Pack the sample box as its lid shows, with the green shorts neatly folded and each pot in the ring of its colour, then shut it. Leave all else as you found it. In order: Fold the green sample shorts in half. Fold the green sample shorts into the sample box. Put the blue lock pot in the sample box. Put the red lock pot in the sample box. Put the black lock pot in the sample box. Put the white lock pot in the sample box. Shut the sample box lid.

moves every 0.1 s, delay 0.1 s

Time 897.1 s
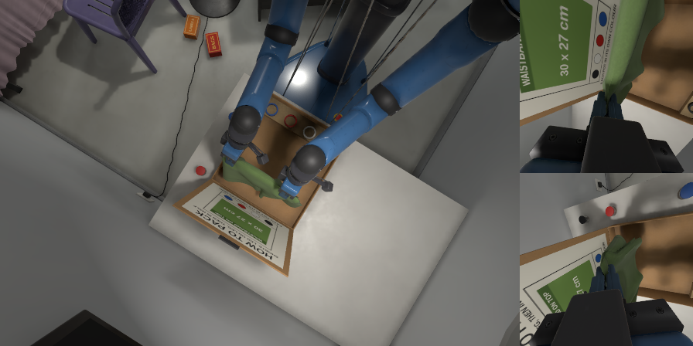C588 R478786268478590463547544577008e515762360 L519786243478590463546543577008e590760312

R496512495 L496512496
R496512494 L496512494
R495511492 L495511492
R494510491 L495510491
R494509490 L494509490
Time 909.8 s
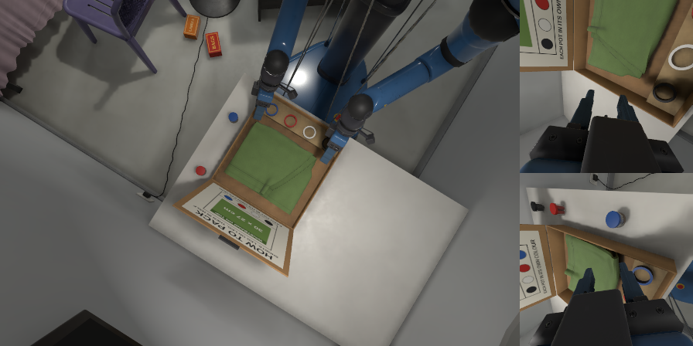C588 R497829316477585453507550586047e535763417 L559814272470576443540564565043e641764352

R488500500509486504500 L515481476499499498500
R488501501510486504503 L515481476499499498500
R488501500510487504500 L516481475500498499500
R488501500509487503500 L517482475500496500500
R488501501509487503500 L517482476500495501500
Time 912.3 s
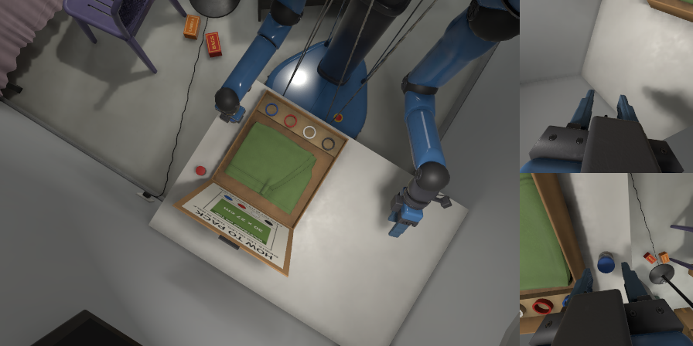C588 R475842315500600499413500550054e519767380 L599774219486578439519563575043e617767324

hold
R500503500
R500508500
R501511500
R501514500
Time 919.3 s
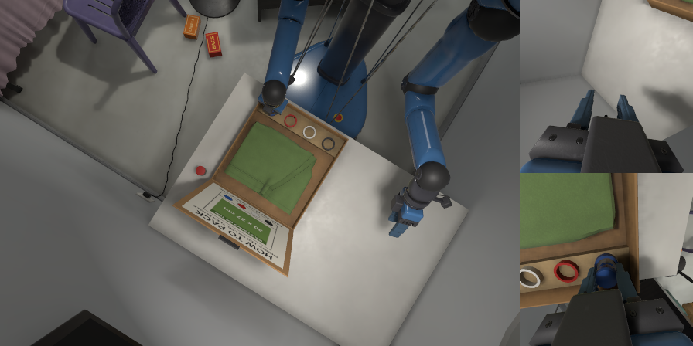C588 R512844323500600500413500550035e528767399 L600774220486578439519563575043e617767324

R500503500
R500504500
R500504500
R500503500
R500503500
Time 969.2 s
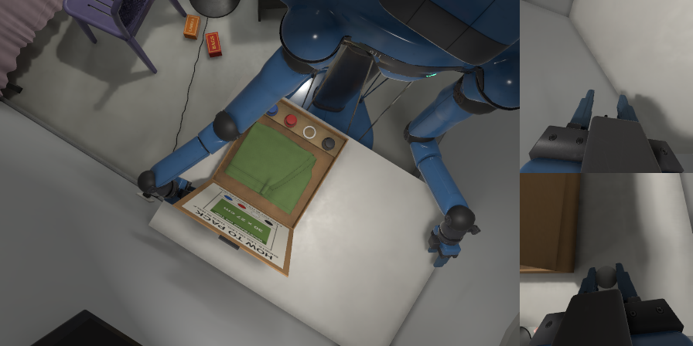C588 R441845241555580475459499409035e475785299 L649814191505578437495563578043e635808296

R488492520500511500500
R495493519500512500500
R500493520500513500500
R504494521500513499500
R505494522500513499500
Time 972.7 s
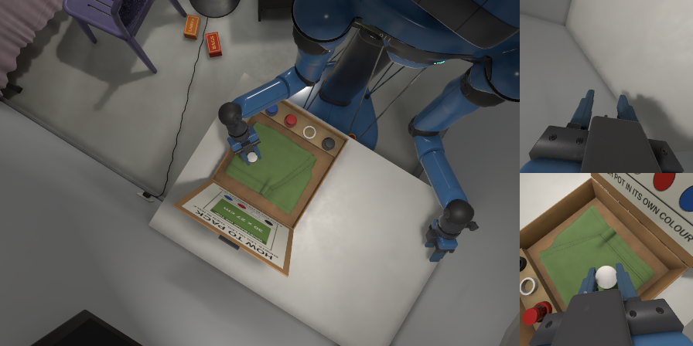C588 R497829281528579446411500454035e545808353 L646814198499578437503563578043e642808304

B450526456
B451526456
B454525458
B459522463
B465518469
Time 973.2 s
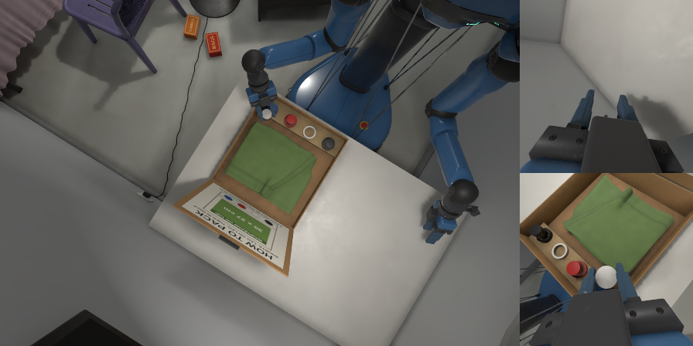C588 R510828318519579442405500469035e568808381 L643814212489578438515563576043e656808317

B474513477
B484508485
hold
hold
hold
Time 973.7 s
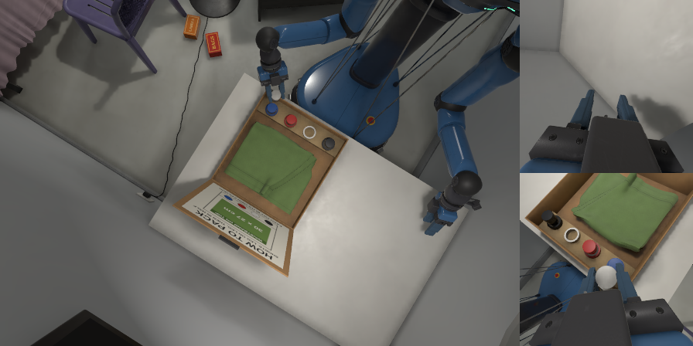C588 R514829328516579441404499473035e575808389 L643814216486578438519563575043e660808321

hold
hold
hold
hold
hold
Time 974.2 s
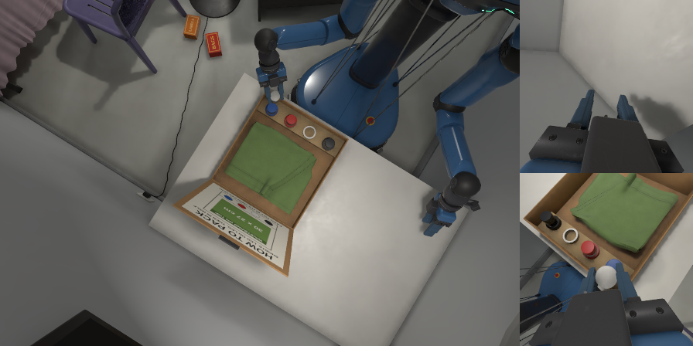C588 R514829328516579441404500473035e575808389 L643814216486578438519563575043e660808321

hold
hold
R504500497500498500500
R509499493500496500500
R515499487500493500500
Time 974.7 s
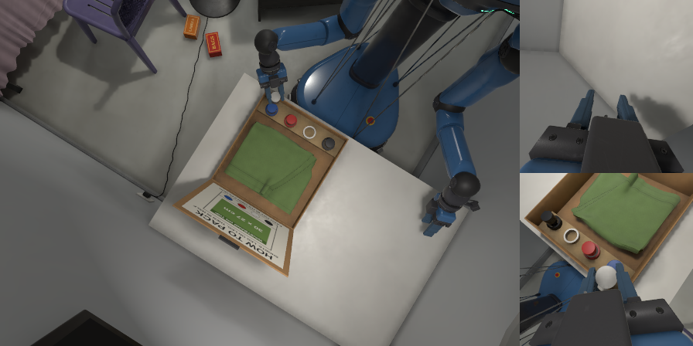C588 R515829327517579442404500471035e575808389 L642814216486578439519563575043e660808321

R520500482500490500500
R524500479500488500500
R525500478500487500500
R525500479500487500500
R524501480500487500500
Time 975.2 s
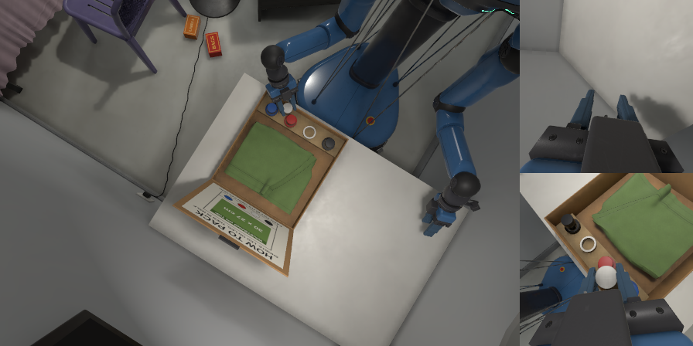C588 R527829316529580447412500452035e574808389 L642814216486578439519563575043e660808321

R523501481500486500500
R522501483500486499500
R521501484500487499500
R520502485499487500500
R519503486499487500500
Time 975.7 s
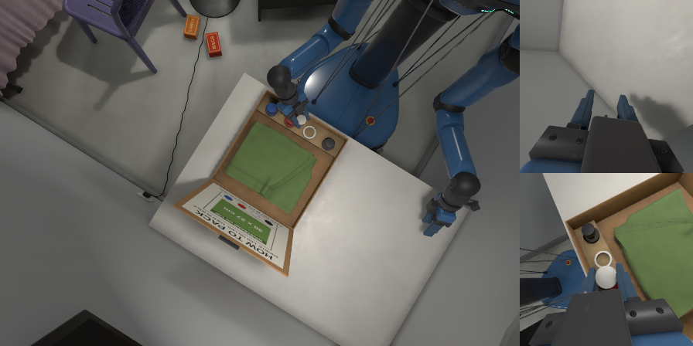C588 R541830306542580457429500430035e568809386 L642814216486578439519563575043e660808321

R518506488500488500500
R516516490500490500500
R513524491500492500500
R509522494500494500500
R505515497500496500500
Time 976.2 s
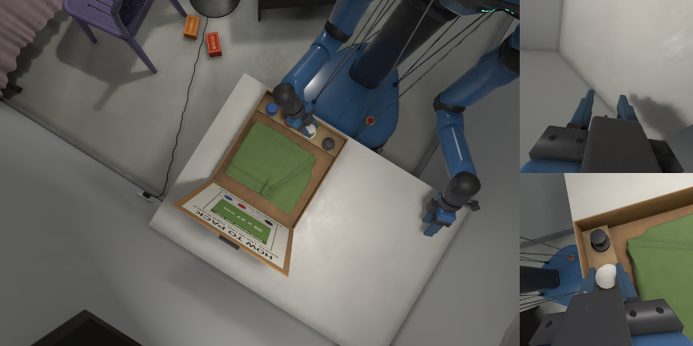C588 R549839301550580466443500418035e566809384 L642814216486578439519563575043e660808321

R502507499
hold
hold
R500500501
R500501501
R500503500
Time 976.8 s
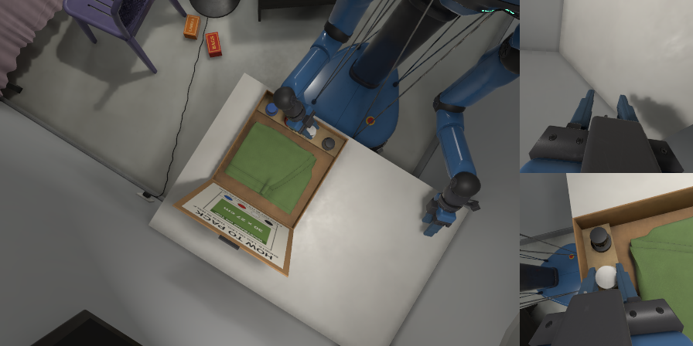C588 R550841300550580466444500417035e566809384 L642814216486578439519563575043e660808321

R500503500
R501503500
R501503500
R500503500
R500503501
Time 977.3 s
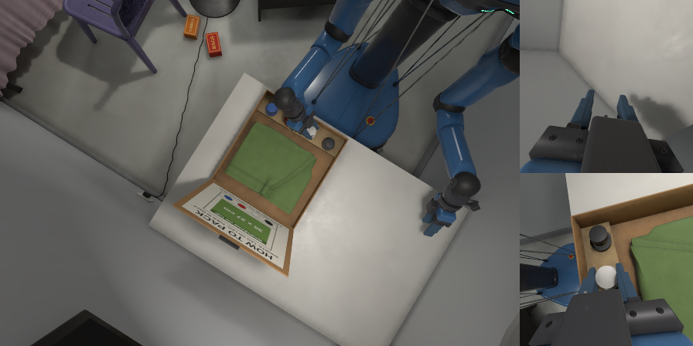C588 R550843300550580466444500417035e567809384 L642814216486578439519563575043e660808321

R500503501
R500504500
R500504499
R500503500
R500502500
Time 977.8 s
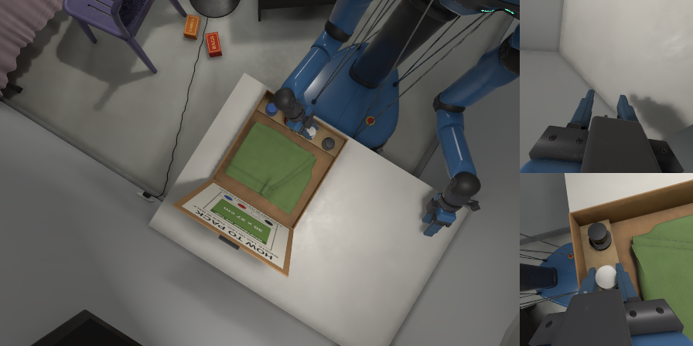C588 R550845300550580466444500417035e567809384 L642814216486578439519563575043e660808321

R500503500
R500503500
hold
hold
R500500500
hold
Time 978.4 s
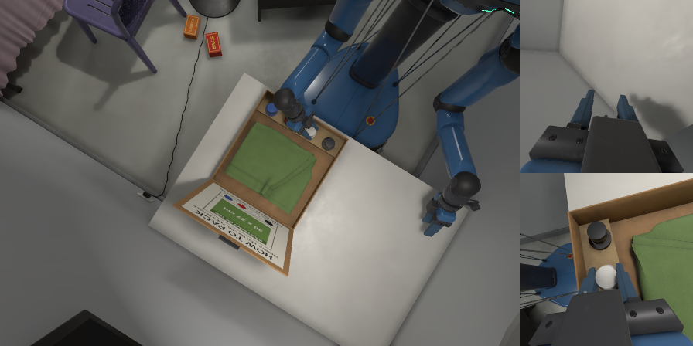C588 R550846300550580466444500417035e567809384 L643814216486578438519563575043e660808321

hold
hold
R500500500500500500508
hold
hold
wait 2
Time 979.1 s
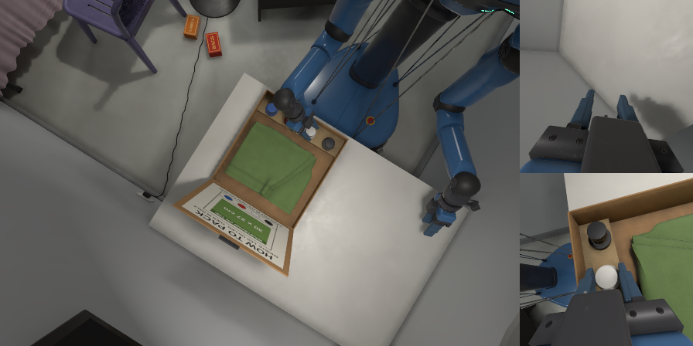C588 R550846300550580466444500417043e567809384 L642814216486578439519563575043e660808321

hold
R500499500 L500499500
R500495500e500495500 L500495500e500495500
R500489500e500489500 L500489500e500489500
R500483500e500483500 L500483500e500483501
R500478500e500480500 L500479501e500480500
R500474500e500479500 L500474501e500479498
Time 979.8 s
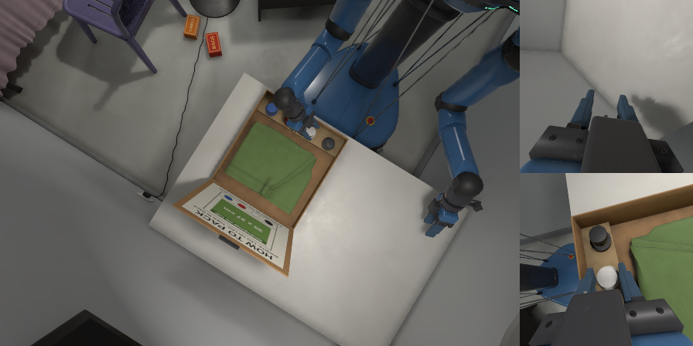C588 R550840300550580466444500417043e567802384 L642808216486578438519563575043e660801320

R500475500e500480500 L500475500e500479497
R500478500e500480500 L500478500e500480499
R500480500e500480500 L500480500e500480500
R500482500e500480500 L500481500e500480501
R500481500e500480500 L500481500e500480501
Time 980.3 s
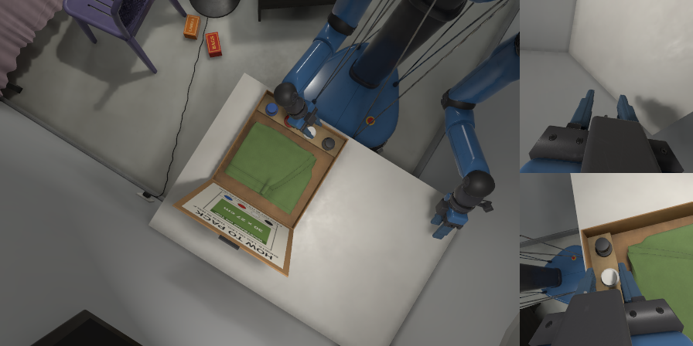C588 R550827300550580466444500417043e567791384 L642796216486578438519563575043e660790320

R500480501e500480500 L500480500e500480501
R500479500e500480500 L500480500e500480500
R500480500e500480500 L500480500e500480500
R500480500e500480500 L500480500e500480500
R500480500e500480500 L501479500e500480500
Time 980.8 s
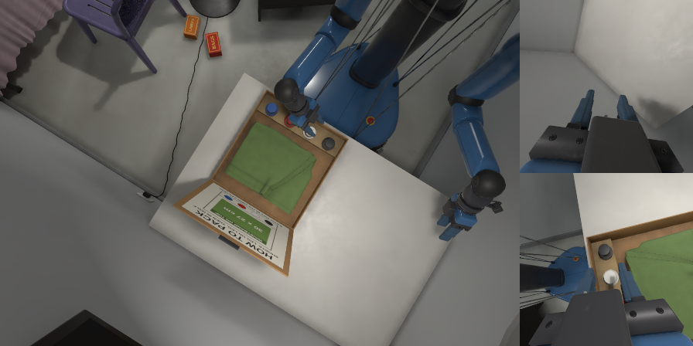C588 R550816300550580466444500417043e567780384 L642785216486578439519563575043e660779320

R500481500e500480501 L501480501e500480501
R500481500e500480501 L500481501e500480501
R500482501e501480501 L500482500e500480501
R500485501e501480501 L500486500e500480503
R500491500e501486501 L500492500e500486503
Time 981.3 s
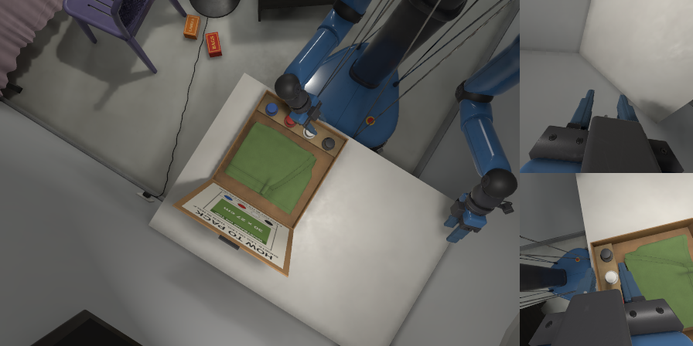C588 R550806300550580466444500417043e567769384 L642774216486578438519563575043e660768320

hold
hold
R499497498499500501500
R496493496499500502500
R492488492498501504500
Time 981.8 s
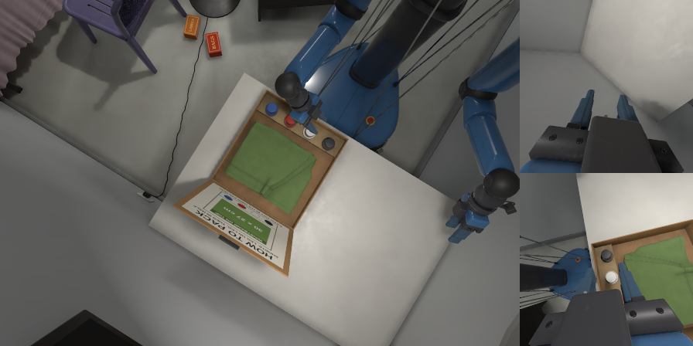C588 R549804300549580466444499417043e567767384 L642773216486578439519563575043e660767321

R489483488497502506503
R485478484496502507500
R480473480495502509500 L500499500
R477469477495503511500
R476467475494504512500
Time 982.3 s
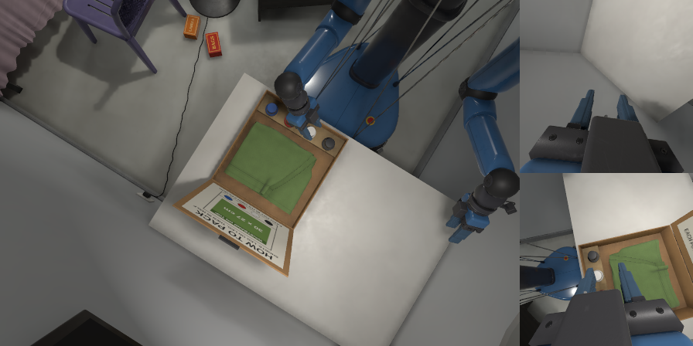C588 R541793291537583458442485420046e562767377 L642773216486578438519563575043e660767321

R475467473494503512500
R475467472494503512500
R476467472494503512500
R476467472494503512503
R476467472495503512500
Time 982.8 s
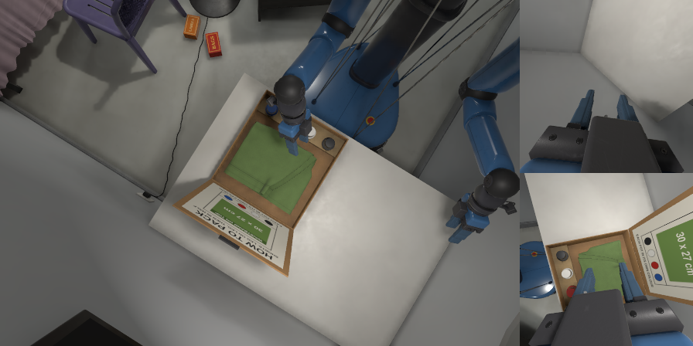C588 R528774276515583447443463426046e555764365 L642773216486578438519563575043e660767321

R476466472497503511504
R476465472498503509500
R476464471498502509506
R476463471498502510500
R477464471499503510500
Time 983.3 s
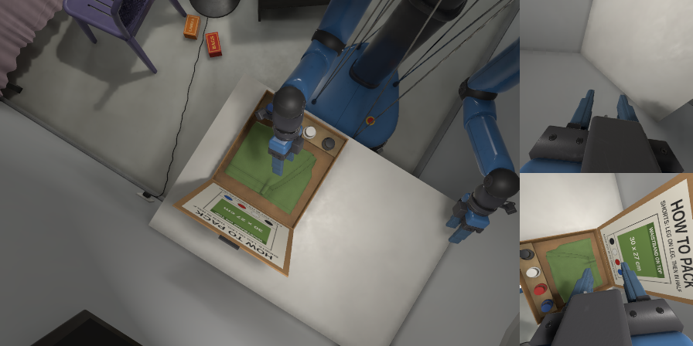C588 R516757262498582442448450431052e548758351 L642773216486578438519563575043e660767321

R477466470499503509500
R477469469498502509500
R476473469498502510500
R475478468498502510503
R475484466499502509500
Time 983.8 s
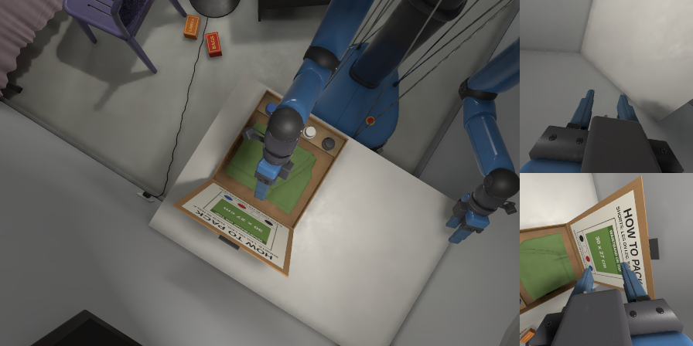C588 R502739243479578441456438435052e541743331 L642773216486578438519563575043e660767321

R476489465500503507500
R477493466500502506500
R478496468501502505500
R482498473501502503500
R486498479501501502500
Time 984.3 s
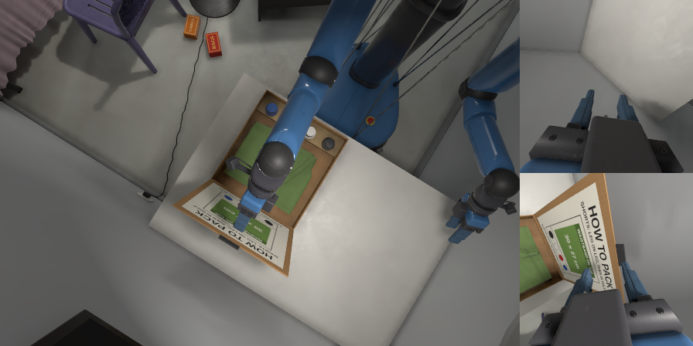C588 R489734224468575442461434436055e537729319 L642773216486578438519563575043e660767321

R491499486
R495500492500500501500
R497500497
hold
hold
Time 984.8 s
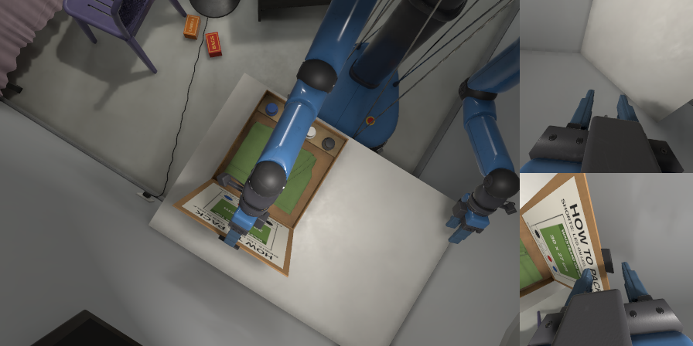C588 R485734218467575443462434435055e535725316 L642773216486578439519563575043e660767321

hold
hold
R499504498
R498509495
R496512493500501500500
R494514491500501500496
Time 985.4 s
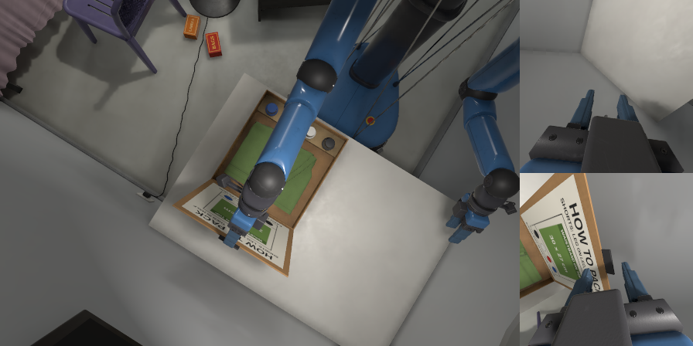C588 R485736217467575443462434435055e535725316 L642773216486578438519563575043e660767321

R494514490
R494513491
R495511492
R496509494500500501497
R498504497
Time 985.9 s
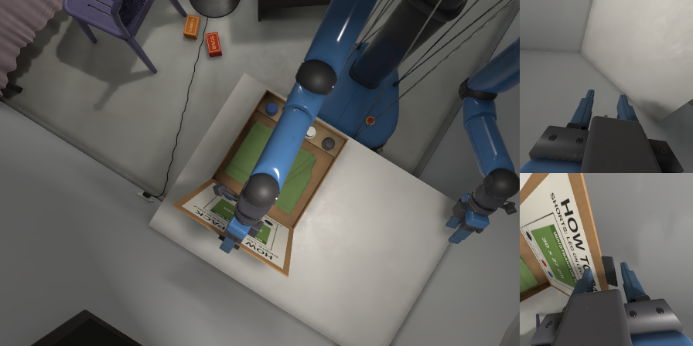C588 R482744212466575444461434435048e534721314 L642773216486578439519563575043e660767321

hold
R500499500
hold
R500499501500500500497
hold
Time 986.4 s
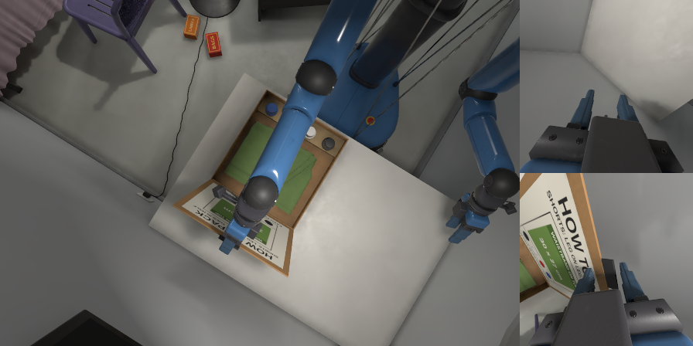C588 R481744211466575444462434435045e534721314 L642773216486578439519563575043e660767321

R500498502499499499497
R502498504
R503498505500500500497
R503498505
R503498505
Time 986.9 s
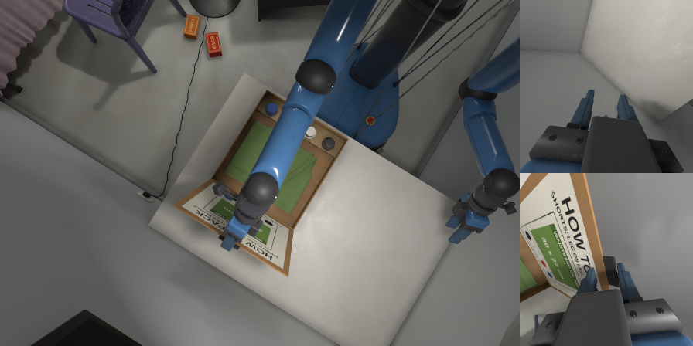C588 R482744213466575443462434436039e535723315 L642773216486578439519563575043e660767321

R503498505
R503498505
R503499505499500500500
R503499505499500500497
R503499505
